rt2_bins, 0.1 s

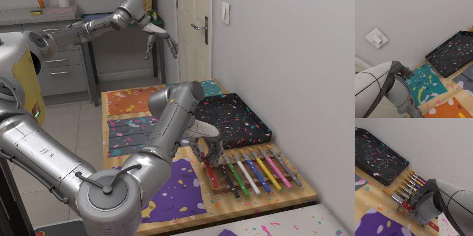R 600 -213 867, 0 0 -100, 100 -3 0, 8, tips 17 40 133, 24 63 135, 7 64 135, -11 62 131. L 578 346 1007, 0 0 -100, -100 0 0, 104, tips 9 10 133, 25 -112 135, 7 -113 135, -11 -113 131. Base. Camera 375 -924 1427, 18 85 -49, 97 -22 -4

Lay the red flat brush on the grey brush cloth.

0 120 141 129 128 128 128 255 128 128 128 128 128 128 128 128 128 128 128 128 128 128 128 128 128 128 0 128 128 128 128 128 128 128 128 128 128 128 128 128 128 128
